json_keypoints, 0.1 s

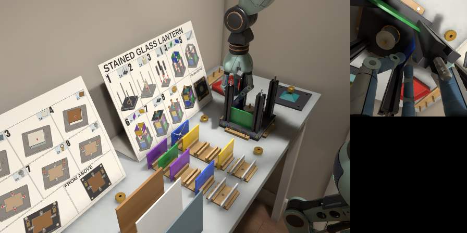R 383 -60 877, -4 1 -100, 98 -18 -4, 15, tips 0 -15 147, 14 8 146, -13 8 146. Base. Camera 158 774 1396, 39 -71 -58, -89 -46 -3
{"arm": {"points": [387.1, -61.2, 997.4, 365.4, -57.2, 878.1, 400.1, -63.4, 876.9], "thumb": [0.0, -15.4, 146.6], "index": [13.6, 7.9, 146.3], "middle": [-13.5, 7.9, 146.5]}, "base": [0.0, 0.0, 0.000]}

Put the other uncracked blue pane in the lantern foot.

{"arm": {"points": [387.5, -61.2, 1039.6, 365.8, -57.3, 920.4, 400.4, -63.5, 919.0], "thumb": [0.0, -15.5, 146.6], "index": [13.1, 7.4, 145.9], "middle": [-13.3, 8.0, 146.5]}, "base": [0.0, 0.1, 0.000]}
